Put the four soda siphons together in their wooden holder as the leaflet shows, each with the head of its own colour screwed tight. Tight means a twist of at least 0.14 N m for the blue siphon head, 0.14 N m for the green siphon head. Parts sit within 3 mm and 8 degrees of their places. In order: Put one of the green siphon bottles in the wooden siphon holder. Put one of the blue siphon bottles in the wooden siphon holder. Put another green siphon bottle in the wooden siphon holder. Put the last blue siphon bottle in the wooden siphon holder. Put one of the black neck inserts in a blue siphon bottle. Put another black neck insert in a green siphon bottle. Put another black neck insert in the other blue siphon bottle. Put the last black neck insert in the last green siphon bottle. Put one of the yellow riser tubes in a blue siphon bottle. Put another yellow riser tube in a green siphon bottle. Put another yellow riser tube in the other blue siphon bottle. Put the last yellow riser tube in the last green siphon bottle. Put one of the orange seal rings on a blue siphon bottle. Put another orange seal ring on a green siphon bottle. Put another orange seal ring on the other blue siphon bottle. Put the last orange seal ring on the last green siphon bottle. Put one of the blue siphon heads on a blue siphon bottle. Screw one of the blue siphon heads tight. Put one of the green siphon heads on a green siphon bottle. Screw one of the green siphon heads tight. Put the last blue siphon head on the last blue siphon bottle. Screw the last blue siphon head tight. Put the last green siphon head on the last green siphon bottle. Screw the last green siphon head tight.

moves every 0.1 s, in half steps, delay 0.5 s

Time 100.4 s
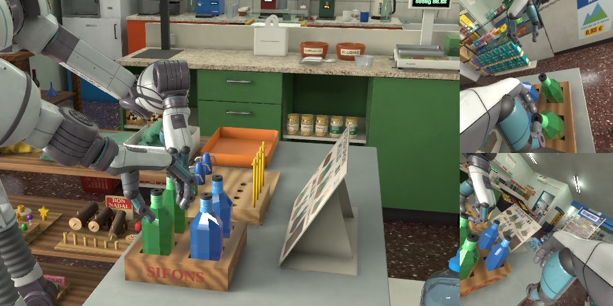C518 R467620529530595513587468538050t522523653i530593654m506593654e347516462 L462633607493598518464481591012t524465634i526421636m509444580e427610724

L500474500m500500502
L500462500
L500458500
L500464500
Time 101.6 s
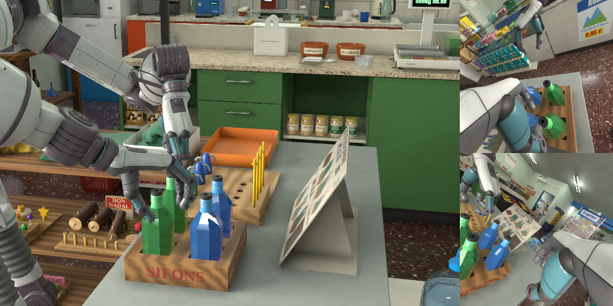C518 R467620529530595513587468538050t522523653i530593654m506593654e347516462 L462623607493598518464481591021t524471634i525413636m509445593e430606723

Lt501533517i505467514m499452555
Lt498533508i506473505m501430543
Lt497521500i506487500m502450519
Lt497509498i504495499m502472501
Lm501488499
hold
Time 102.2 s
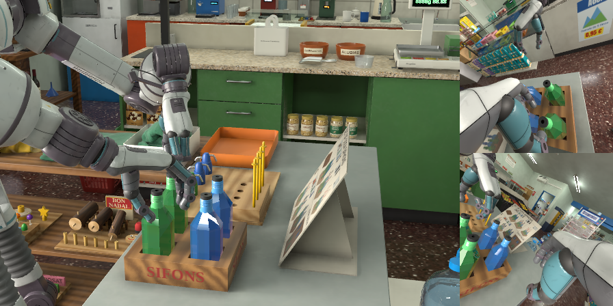C518 R467620529530595513587468538050t522523653i530593654m506593654e347516462 L462623607493598518464481591050t525486649i526392653m507439623e431606723

hold
L516496512498498499500t500494501i500501500m500502500
L532490528497496498500t500490501i500504500m500506500
L555486547494494498500t500488501i500506500m500509500
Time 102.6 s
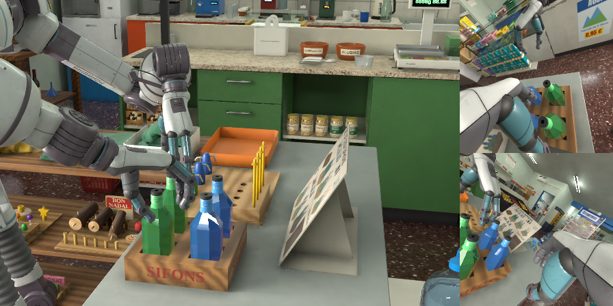C518 R467620529530595513587468538050t522523653i530593654m506593654e347516462 L462623607493598518464481591119t522513652i533372654m509375654e431606723

L573484561494492498500t499489500i501505498m500510500
L585484571493492496500t499490500i501505498m500510500
L588486570493492496500t500490500i500506499m500510500
L587492572493490496500t500489500i500507500m500510500
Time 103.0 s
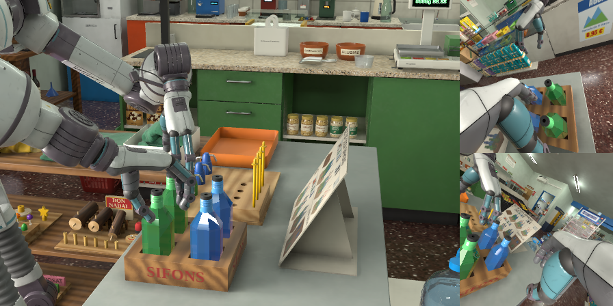C518 R467620529530595513587468538050t522523653i530593654m506593654e347516462 L464623609493598517463482591116t522510652i533376655m509372654e430606724

L587496572492490495500t500489500i500509500m500511500
L587504572492490495500t500489500i500510500m500511500
L587510572493490496500t500490500i500511500m500511500
L588514570493490496500t500491500i500511500m500510500e490488527
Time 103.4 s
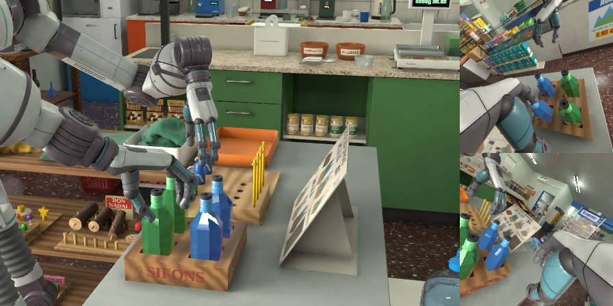C518 R467620529530595513587468538050t522523653i530593654m506593654e347516462 L479620621494599512458487590091t521495653i534384654m509384654e429603732

L583518567493490496500t500492500i500511500m500510500
L565532554494492494500t500492500i500510500m500511500
L541544536494494494500t500492500i500510500m500510500
L520544517496496495500t500498500i500505500m500505500
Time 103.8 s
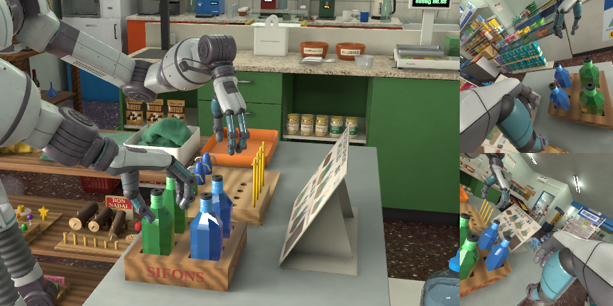C518 R467620529530595513587468538050t522523653i530593654m506593654e347516462 L498619636496600506452493587064t521482653i534396655m509399654e426600740

L507530507t500498500i500505500m500503500
L500518500498498499500t501500500i500501500m500501500
L500506500500498500500t500498500i500502500m500502500
Lm500501500
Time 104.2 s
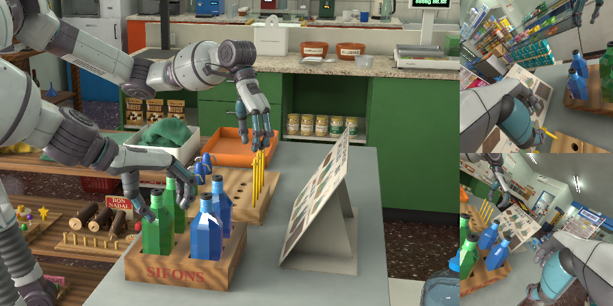C518 R467620529530595513587468538050t522523653i530593654m506593654e347516462 L513625648498600501446498584040t521471653i534410655m509412654e424599744

Lt500498500i500502500m500501500
L498504499t500499500i500501500m500499500
L500522500
L502540501
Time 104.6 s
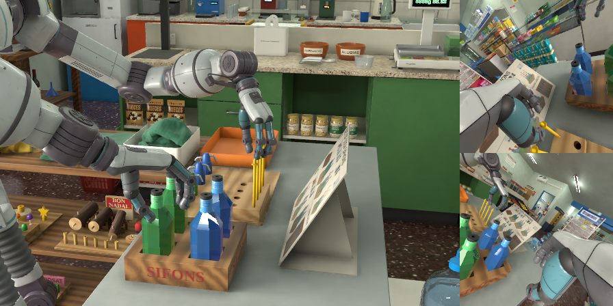C518 R467620529530595513587468538050t522523653i530593654m506593654e347516462 L515630649500600499445501583032t522469653i534415655m509417654e421602745

L502546501
L501534498
L500518500
hold
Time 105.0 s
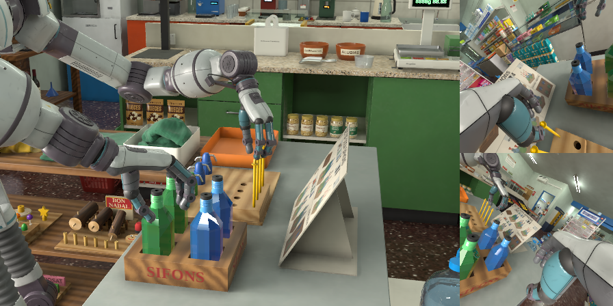C518 R467620529530595513587468538050t522523653i530593654m506593654e347516462 L515631649500600500445500583030t522467653i534417655m509417654e421602745

L500502500
hold
hold
hold
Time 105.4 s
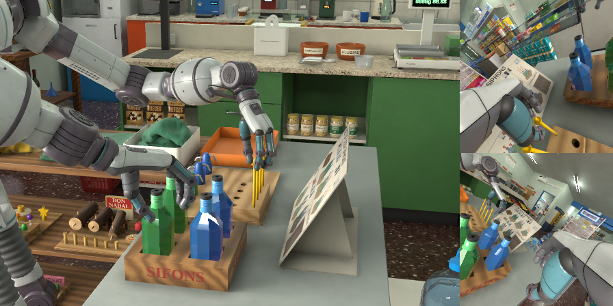C518 R467620529530595513587468538050t522523653i530593654m506593654e347516462 L515639649500600500445500583030t522467653i534417655m509416654e419605744

Lt500497500i500504500m500503500
Lt500495500i500505500m500505500
Li500505500m500505500
Lt500496500i500505500m500505500
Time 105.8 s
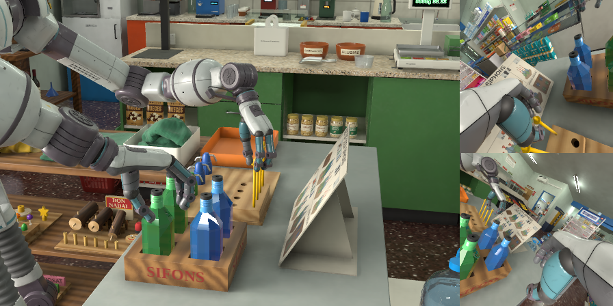C518 R467620529530595513587468538050t522523653i530593654m506593654e347516462 L515639649500600500445500583030t522467653i534417655m509416654e419606744

Lt500496500i500505500m500505500
Lt500496500i500505500m500505500
Lt500496500i500506500m500505500
Lt500501500i500501500m500505500
Lt500501500m500505500
